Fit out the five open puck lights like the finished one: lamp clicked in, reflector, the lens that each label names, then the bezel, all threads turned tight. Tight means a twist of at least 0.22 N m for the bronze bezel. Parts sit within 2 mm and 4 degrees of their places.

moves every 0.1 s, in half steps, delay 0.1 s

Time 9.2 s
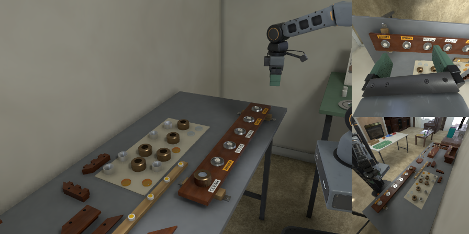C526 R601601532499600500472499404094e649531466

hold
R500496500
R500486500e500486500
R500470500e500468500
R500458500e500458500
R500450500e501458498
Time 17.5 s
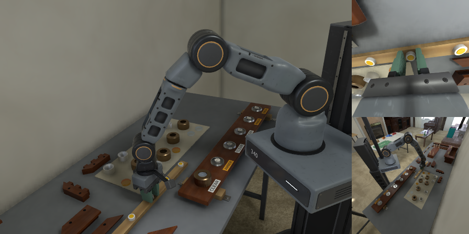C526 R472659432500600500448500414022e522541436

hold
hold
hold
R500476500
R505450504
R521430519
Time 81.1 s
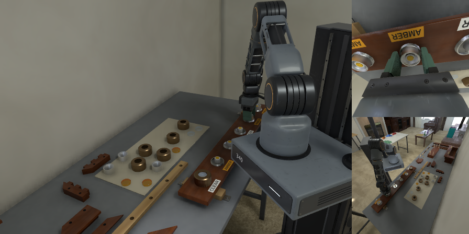C526 R580651549500600500449500414052e580532501

hold
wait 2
R494478498
R482456494
R447458480
R413474466
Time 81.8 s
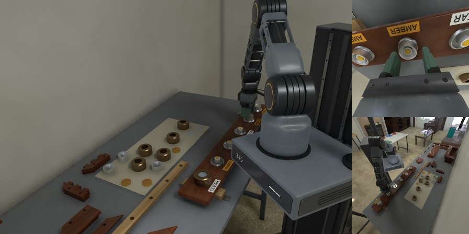C526 R577645548499600500449500414053e579529498

R389488458
R382496457
R380500456
R381500455
R381500455
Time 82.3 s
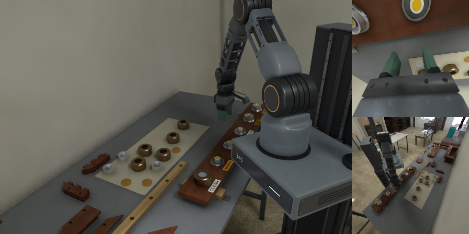C526 R547642537500600500449500414053e563523491

R378500455
R378500455
R380502456
R380502456
R380500456
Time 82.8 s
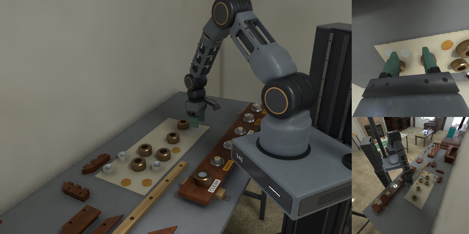C526 R515642524500600500449500414053e546524484

R378500455
R377502457
R379502458
R380502456
R380500456
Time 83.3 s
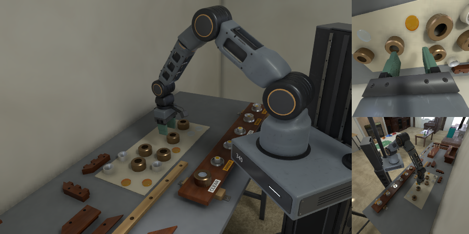C526 R482642512500600500449500414053e530531477

R378502455
R377502457
R382506457
R392514460
R408522465499502502500
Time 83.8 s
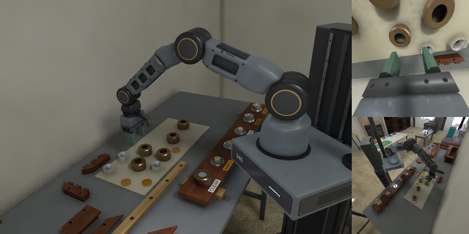C526 R450643500500600499449500414053e515545469

R439530478
R467532490
R487522497
hold
hold
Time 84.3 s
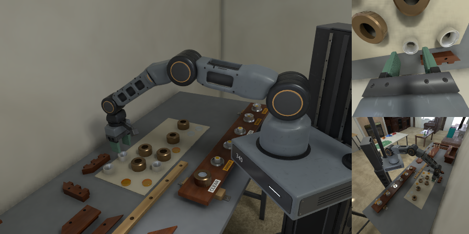C526 R438649495500600499448499414053e508561466

hold
hold
R500516500
R500534500
R498542499
R500538500
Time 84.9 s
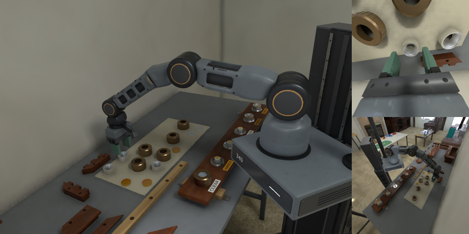C526 R438653495499600499448499414053e507564467

R500528500
R500518500502500501485
R500510500
R500504500
hold
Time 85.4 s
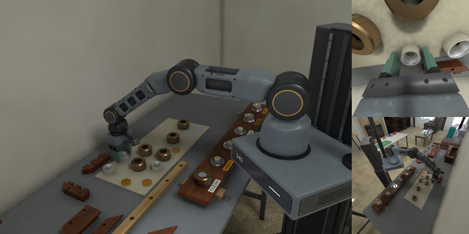C526 R438660495499600500448499414053e507569467

hold
hold
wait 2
R501474498
R507448500
R526426505
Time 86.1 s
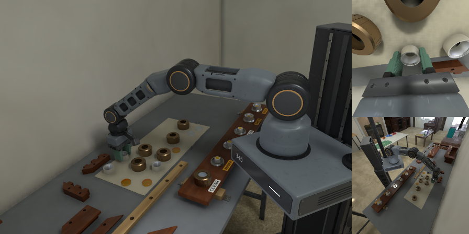C526 R438658495499600500448499414041e507567467

R552422512
R583436520
R609460522500500497500
R619480525
R622492525
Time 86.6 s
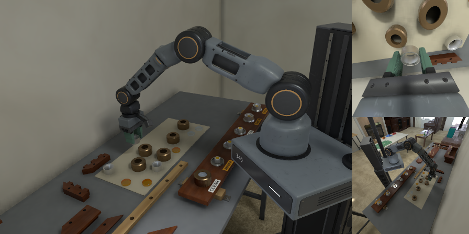C526 R455641499499600500448499414041e516542468

R622500525
R623500526
R623500526
R623500526
R622500525
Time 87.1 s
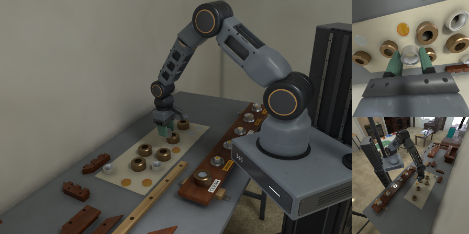C526 R488640506499600500448499414041e531526473

R621500527
R622500528
R623500526
R623500526
R622500528
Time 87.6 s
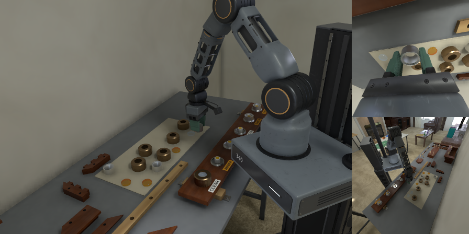C526 R521640513499600500448499414041e547518478

R622500528
R621502527
R610502524
R594504522
R569508518500498500500
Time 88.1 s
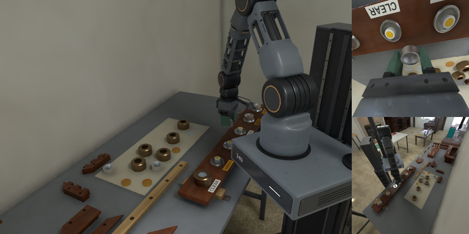C526 R553641520499600500448499414041e564516483

R546512512
R524510508
hold
hold
hold
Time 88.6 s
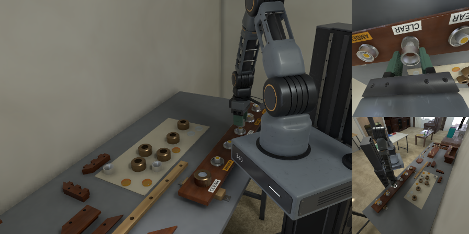C526 R564643522499600500449499414041e570517486

R500512500
R500524500
R500528500
R500526500
R501522498
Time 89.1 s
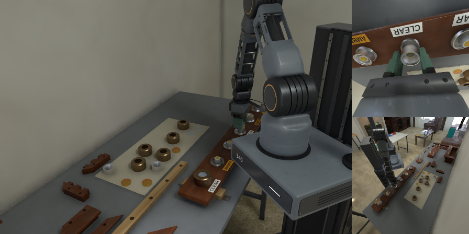C526 R564647523499600500449499414041e570520489

R500516500
R500510500
R500506500500500500512
hold
hold
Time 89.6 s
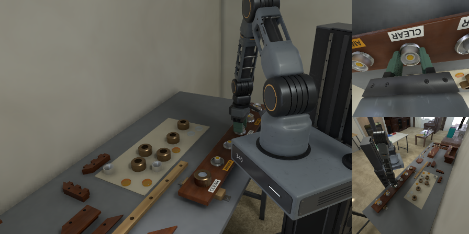C526 R564651522499600500449499414041e570522492

R500500500
hold
hold
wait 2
R491476498
R478454493
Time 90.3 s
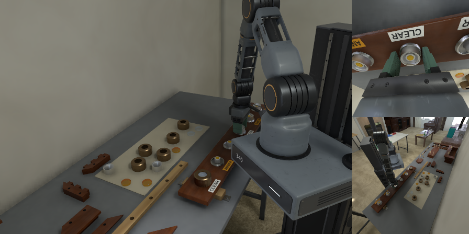C526 R564650522499600500449499414053e570523492

R443458479
R405476466
R382488460
R377496457
R376500455
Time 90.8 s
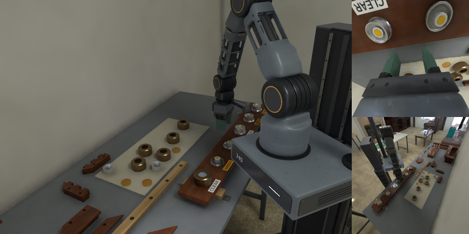C526 R542642515500600500449500414053e560516483

R373502456
R373502456
R373500456
R373502456
R373502456
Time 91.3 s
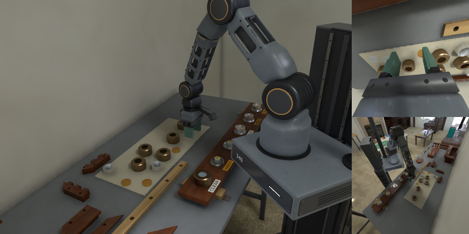C526 R509642503500600500449500414053e541519474

R373502456
R373502456
R372502457500500500500
R372502457
R371502455
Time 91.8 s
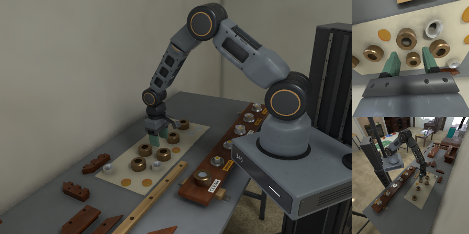C526 R474642491500600500449500414053e525528466

R373502456
R372504457
R374508457
R385514460
R400522466
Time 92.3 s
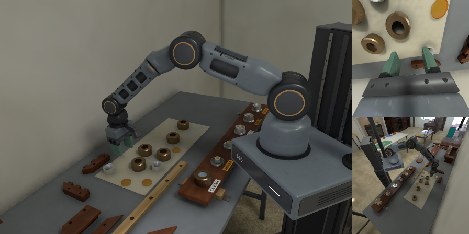C526 R441643479500600500449500414053e510546458

R431532478
R463536487
R485524496
hold
R499500502
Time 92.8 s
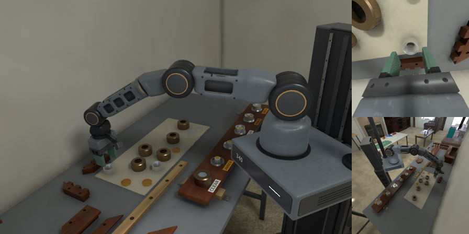C526 R428650474500600500449500414053e503566455

hold
R500502500
R500518500500502500500
R500532500
R500540500
R500536500
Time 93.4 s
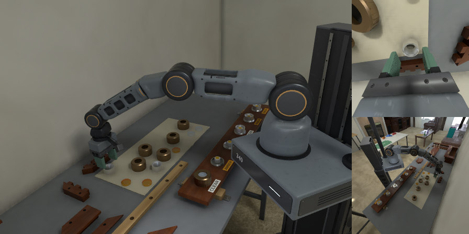C526 R428653474500600499448500414053e503569455

R500528500
R500518500499500502485
R500510500
R500506500500500500500
hold
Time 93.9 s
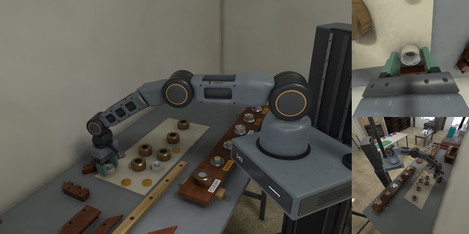C526 R428659474499600499448499414053e502575456

hold
hold
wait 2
R500498500500500500496
hold
hold
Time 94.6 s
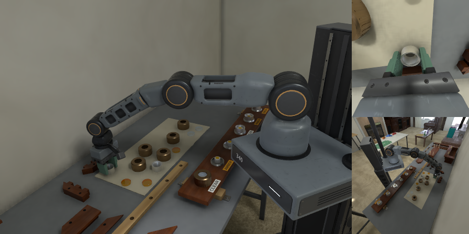C526 R428660474500600499448499414041e502575456

hold
R503474500
R509444502
R534420505
R564418509
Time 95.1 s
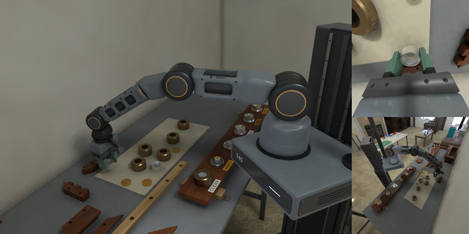C526 R429652474499600499449499414041e503568456

R597438511
R622464512
R632484515
R633494516
R635500515
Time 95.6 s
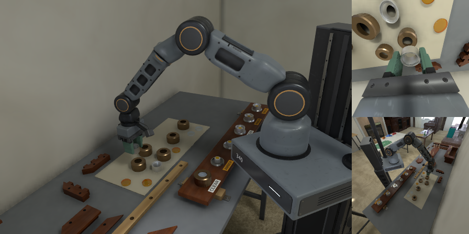C526 R458640478499600499448499414041e515535458

R635500515
R633500516
R633500516
R633500516
R632500515
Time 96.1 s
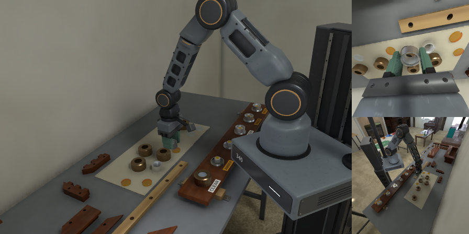C526 R494640482499600499448499414041e531520461

R623502513
R609504512
R580508511
R552512507
R525510504
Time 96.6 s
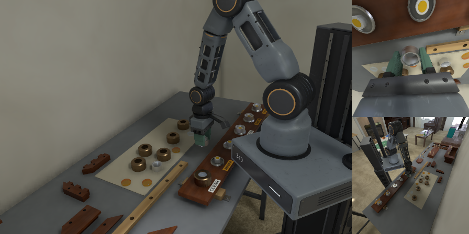C526 R522642486499600500448499415041e544513466

hold
hold
hold
R500500500 B496500500
B483500500
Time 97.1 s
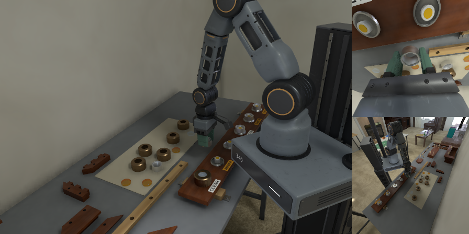C526 R524643486500600500448500414041e545513467

B467500500
B455500500
B452500500
B457500500
B469500500
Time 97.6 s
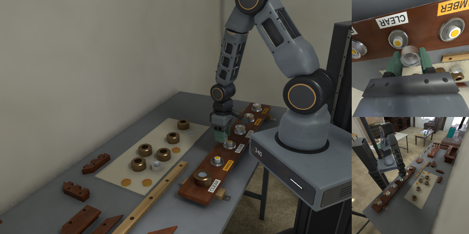C526 R543643493500600500448499415041e561513473

B485500500
hold
hold
hold
hold
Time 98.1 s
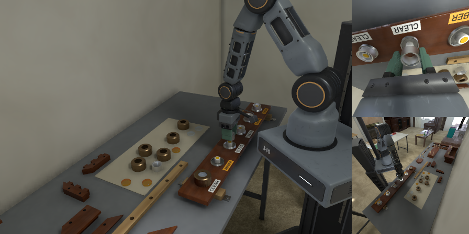C526 R548643495500600500448500414041e569513476

hold
R500512500
R502524501
R500530500
R500528500
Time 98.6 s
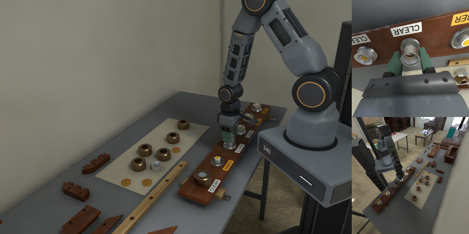C526 R548646495500600500448500414041e567515478

R501522498
R500516500
R500510500
R500506500500500500512
hold
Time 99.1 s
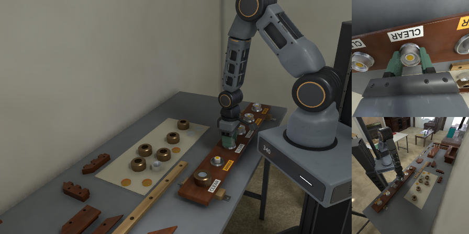C526 R548651495500600500448500414041e563519481

hold
hold
hold
hold
hold
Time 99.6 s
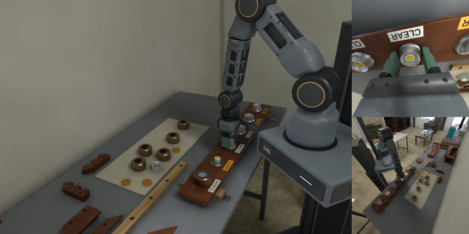C526 R548651495500600500448500415053e563519482

hold
R496478499
R485458496500498500500
R453458486500496500500
R417474477500496500500
R393488472500494500500
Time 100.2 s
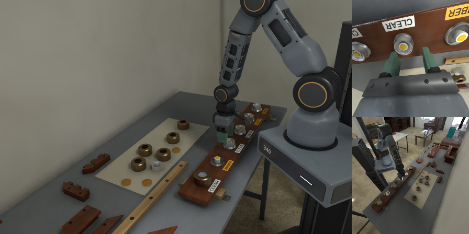C526 R541644493500600500450500414053e565515476

R387496470500492500500
R386498468500492500500
R383500469500492500500
R383502469499492502500
R383502469499492502500
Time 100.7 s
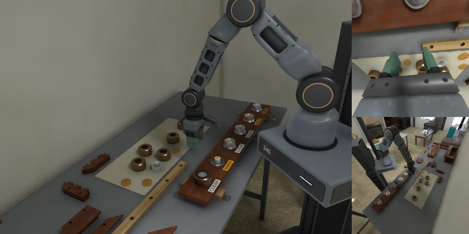C526 R510642485500600500456500410053e553520468

R383504469499492502500
R386508468500492500500
R398516472500494500500
R414524477499496502500
R444530485
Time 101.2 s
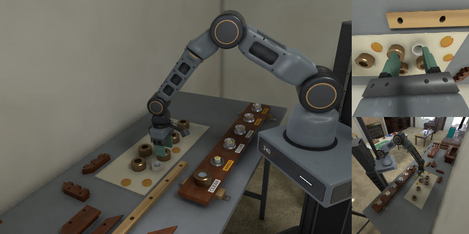C526 R481644476500600500462500408053e539533462

R470532493
R487520497
hold
hold
hold
hold
